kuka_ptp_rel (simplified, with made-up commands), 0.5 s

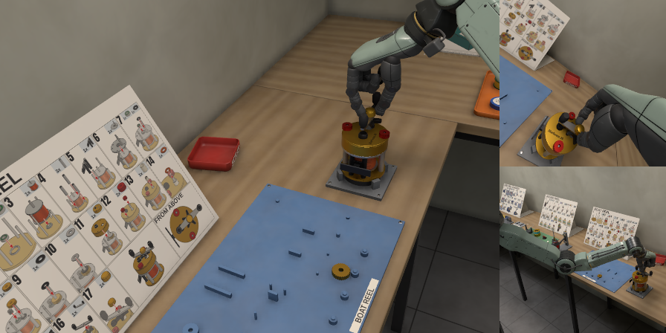R joints 14 47 61 27 -81 -43, 818 -81 150, 1 1 -100, 86 52 2, 3, tips 11 40 149, 29 70 150, 9 54 84, -13 50 75. Torso joints 623. Base. Camera 185 474 635, 73 -33 -60, -47 -88 -8

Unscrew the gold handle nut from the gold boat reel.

PTP_REL {A1 0.00, A2 -0.10, A3 0.27, A4 -0.01, A5 -0.12, A6 0.06}
GRIP(4.9)
SET_thumb({thumb_x -8.6, thumb_y -12.8, thumb_z 2.6})
SET_index({index_x 6.0, index_y 13.4, index_z 3.4})
